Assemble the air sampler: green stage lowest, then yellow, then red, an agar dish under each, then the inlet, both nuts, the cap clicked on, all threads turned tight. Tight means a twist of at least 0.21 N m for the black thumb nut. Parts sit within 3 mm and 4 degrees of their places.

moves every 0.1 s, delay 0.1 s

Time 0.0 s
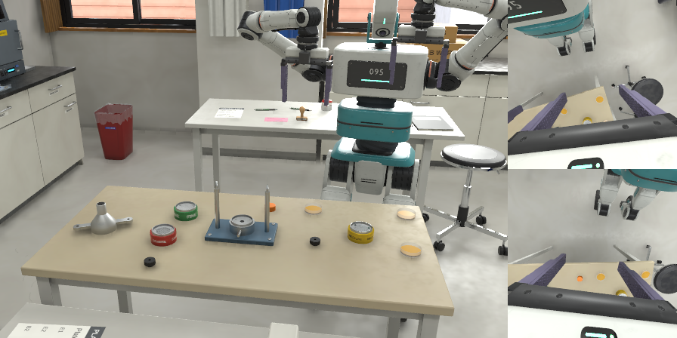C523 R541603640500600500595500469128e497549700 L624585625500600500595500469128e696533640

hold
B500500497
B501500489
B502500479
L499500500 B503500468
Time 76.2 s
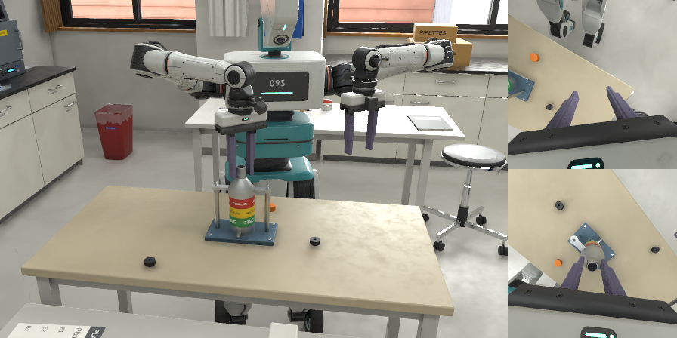C523 R492630551500600500412500452040e427560589 L577627590500600500587500550069e640564631

R497468497500496500500
R490459493500491500500
R479464486500485500500
R468485478500478500500e490501504
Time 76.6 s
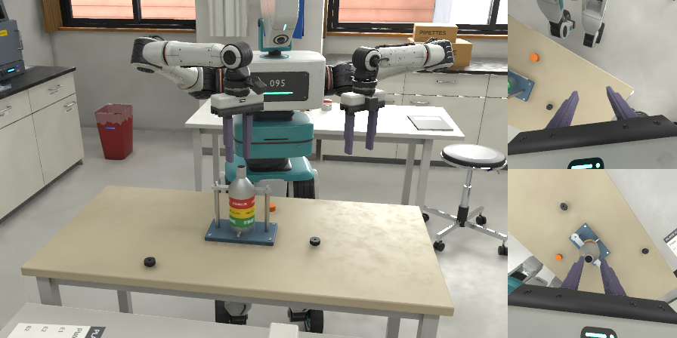C523 R489615549500600500417500444040e427557590 L577627590500600500587500550069e640563631

R460507473500474500508
R459522472500473500500
R462530474500474500500
R465534475500475501500
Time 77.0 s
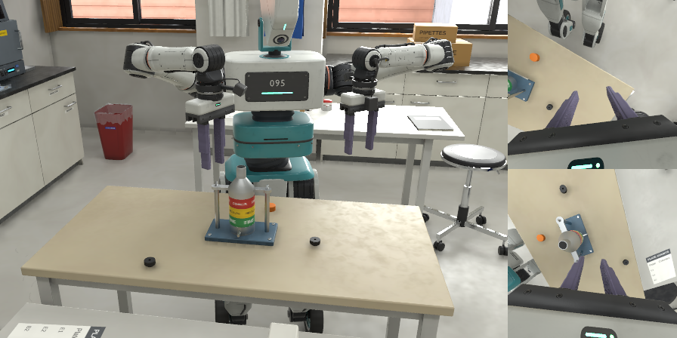C523 R472619537501600500444501417040e421561591 L577627590500600500587500550069e640563631

R465535475499476501500
R466536476499476500500
R466537477500476500500
R467537477500477501500
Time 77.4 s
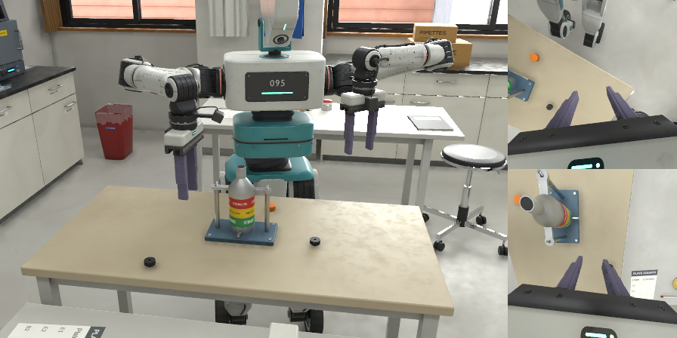C523 R457635527500600501478501403048e417570590 L577627590500600500587500550069e640563631

R468538477499478500500
R468538478499478500500
R469538479499478500500
R474537481499480500500
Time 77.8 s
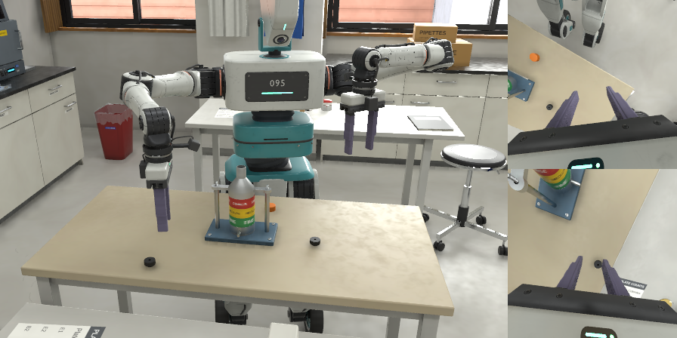C523 R443652517500600501511501401048e417580588 L577627590500600500587500550069e640563631

R480534484499484501500
R487528489499490501500
R494519495499494500500
R498509498
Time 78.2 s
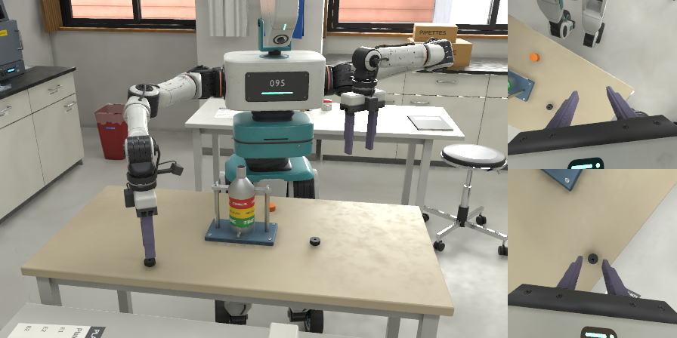C523 R435665511500600501531501405048e422588585 L577627590500600500587500550069e640563631

hold
hold
hold
hold
R501508499
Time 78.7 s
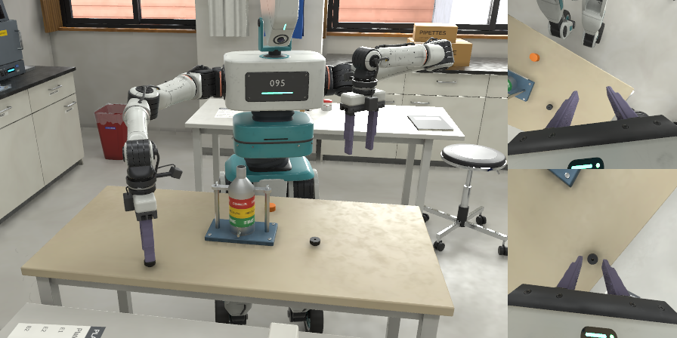C523 R435667511500600500532500405048e422590585 L577627590500600500587500550069e640563631

R501517499
R501518500
R500512500
R500505500
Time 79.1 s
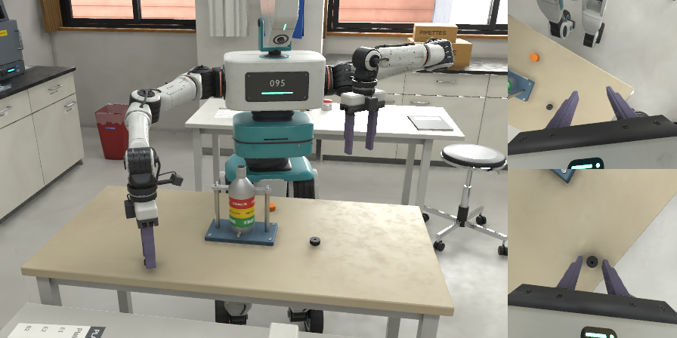C523 R435672511500600500532500405048e423592584 L577627590500600500587500550069e640563631

R500502500
hold
R500500500500500501465
hold
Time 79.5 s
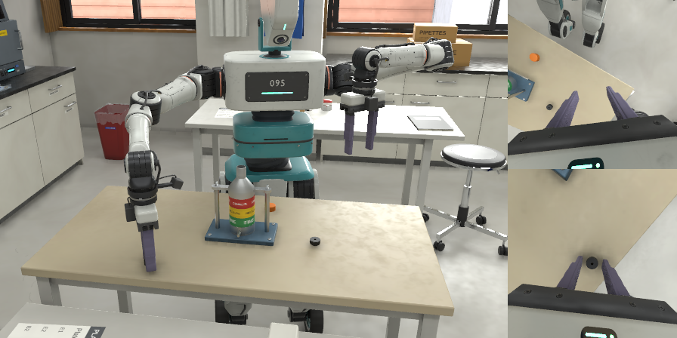C523 R435673511500600500532500405048e423593584 L577627590500600500587500550069e640563631

R500500500500500500500
hold
hold
hold
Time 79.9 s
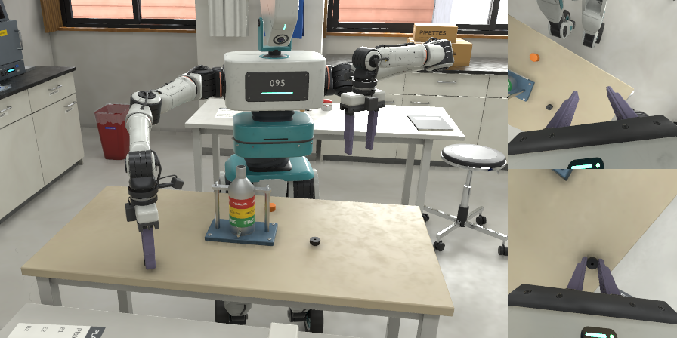C523 R435673511500600500532500405026e423593584 L577627590500600500587500550069e640563631

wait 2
R504488504500497500500
R508475509500492500500
R515465516500486500500e483476509
R522462524501480500500e482473512
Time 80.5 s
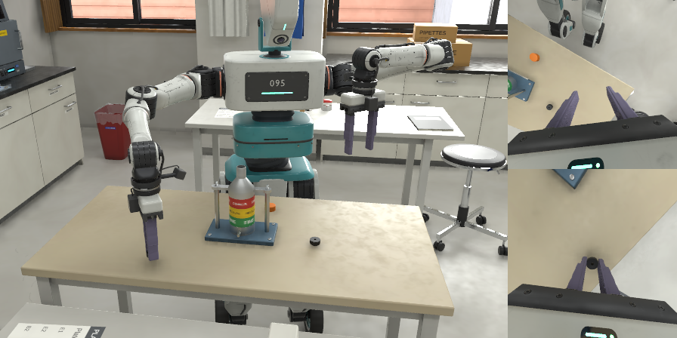C523 R437666513499600499540500408026e420590585 L577627590500600500587500550069e640563631

R526462528501477500500
R528464530501476499500
R529465530501475499500
R529466530501475500500
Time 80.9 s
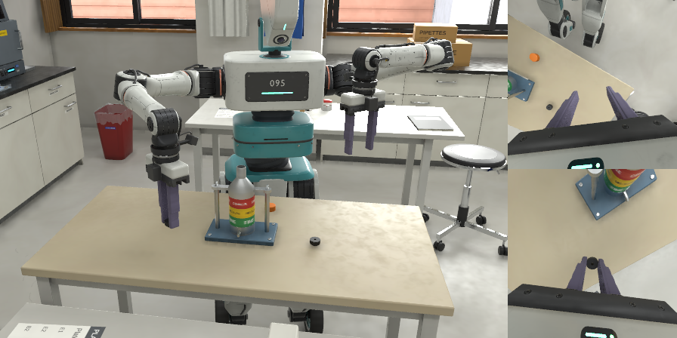C523 R449650526500600499568499427026e412580591 L577627590500600500587500550069e640563631

R529466531502475500500
R529467532502474500500
R530469533501473500500
R532471533501473500500
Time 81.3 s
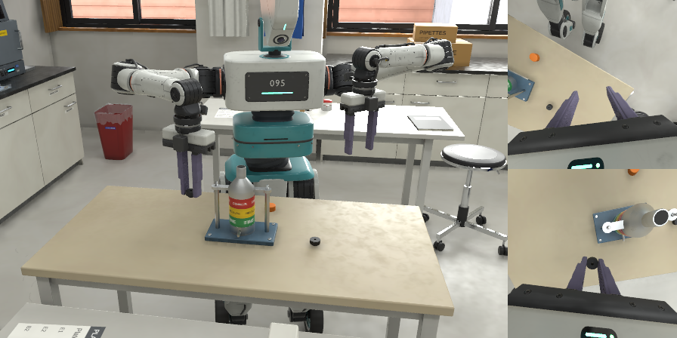C523 R461636539499600499591500458026e410573594 L577627590500600500587500550069e640563631

R531479532501474500500
R528489529501476500500
R519504519501484499500
R509514508501492499500e501502499
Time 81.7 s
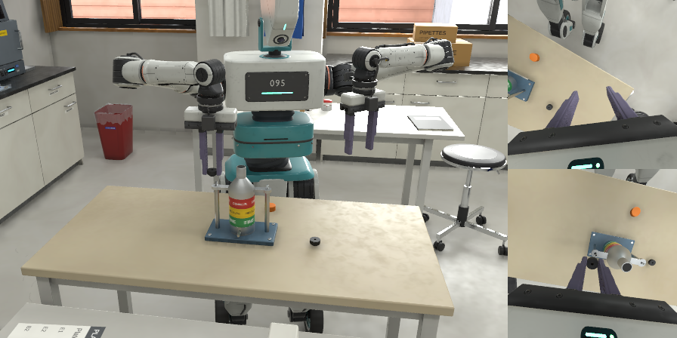C523 R473629552499600499600501494026e411569594 L577627590500600500587500550069e640563631

R502512502
hold
hold
R500500500
R500501500
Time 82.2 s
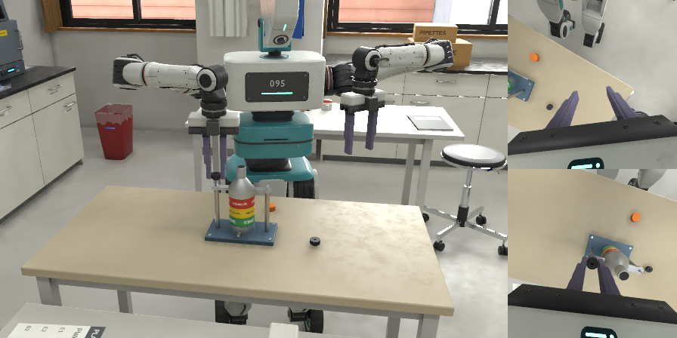C523 R474632553500600500600500498026e411570594 L577627590500600500587500550069e640564631

R500502501
R500504501
R500505500
R500506500
